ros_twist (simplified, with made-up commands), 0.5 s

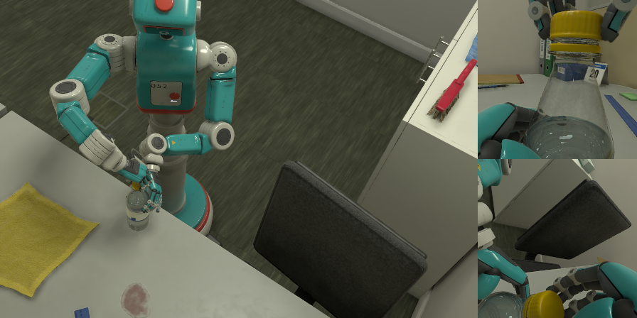R 431 -65 951, 0 0 -100, 7 100 0, 22, tips 10 16 82, 14 48 83, 3 48 83, -8 42 80, -18 44 72. L 439 -64 861, 67 -57 -47, -71 -68 -18, 49, tips 13 7 81, 14 -53 83, 3 -52 84, -8 -51 81, -20 -71 66. Camera 1154 13 2029, -59 13 -80, 7 99 11

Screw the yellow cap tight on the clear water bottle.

right_twist: {linear: {x: -0.002, y: -0.001, z: -0.003}, angular: {x: 0.00, y: 0.01, z: -1.70}}
right_gripper: {position: 0.007}
right_thumb: {thumb_x: 0.000, thumb_y: 0.000, thumb_z: 0.000}
right_index: {index_x: 0.000, index_y: 0.000, index_z: 0.000}
right_middle: {middle_x: 0.000, middle_y: 0.000, middle_z: 0.000}
right_ring: {ring_x: 0.000, ring_y: 0.000, ring_z: 0.000}
right_little: {little_x: 0.000, little_y: 0.000, little_z: 0.000}
left_twist: {linear: {x: 0.000, y: 0.000, z: 0.000}, angular: {x: 0.00, y: 0.00, z: 0.00}}
left_gripper: {position: 0.034}
left_thumb: {thumb_x: 0.000, thumb_y: 0.000, thumb_z: 0.000}
left_index: {index_x: 0.000, index_y: 0.000, index_z: 0.000}
left_middle: {middle_x: 0.000, middle_y: 0.000, middle_z: 0.000}
left_ring: {ring_x: 0.000, ring_y: 0.000, ring_z: 0.000}
left_little: {little_x: 0.000, little_y: 0.000, little_z: 0.000}
